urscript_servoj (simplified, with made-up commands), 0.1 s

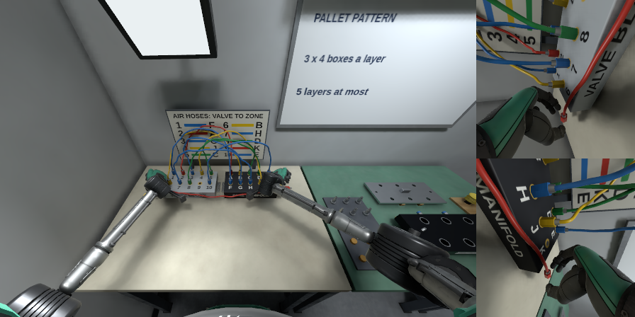R joints 41 25 -64 80 -9 -83 36, 548 -217 58, 4 -70 -72, 100 6 0, 31, tips 15 24 124, 24 70 126, 6 70 125, -10 40 66, -21 39 60. L joints 16 28 -23 86 -20 -63 13, 541 383 58, 7 70 -71, -100 6 -3, 30, tips 15 -24 124, 24 -69 126, 6 -69 125, -10 -40 66, -21 -39 60. Torso joints 398. Base. Head 0 40. Camera 90 0 616, 76 0 -65, 0 -100 0
right: servoj([0.7103, 0.4366, -1.1150, 1.3951, -0.1580, -1.4471, 0.6282])
right: rq_move(173)
right: set_thumb([0.015, 0.024, 0.124])
right: set_index([0.024, 0.070, 0.126])
right: set_middle([0.006, 0.070, 0.125])
right: set_ring([-0.010, 0.040, 0.066])
right: set_little([-0.021, 0.039, 0.060])
left: servoj([0.2719, 0.4957, -0.3934, 1.5086, -0.3500, -1.0950, 0.2201])
left: rq_move(174)
left: set_thumb([0.015, -0.024, 0.124])
left: set_index([0.024, -0.069, 0.126])
left: set_middle([0.006, -0.069, 0.125])
left: set_ring([-0.010, -0.040, 0.066])
left: set_little([-0.021, -0.039, 0.060])
set_torso([0.398])
set_base([0.000, 0.000, 0.0000])
set_head([0.0006, 0.6993])

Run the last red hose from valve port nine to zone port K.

right: servoj([0.7108, 0.4367, -1.1137, 1.3952, -0.1567, -1.4458, 0.6276])
right: rq_move(172)
right: set_index([0.024, 0.070, 0.125])
right: set_middle([0.006, 0.071, 0.125])
left: servoj([0.2716, 0.4962, -0.3925, 1.5094, -0.3485, -1.0948, 0.2196])
left: set_index([0.024, -0.070, 0.125])
left: set_middle([0.006, -0.070, 0.126])
set_base([0.000, 0.000, 0.0003])
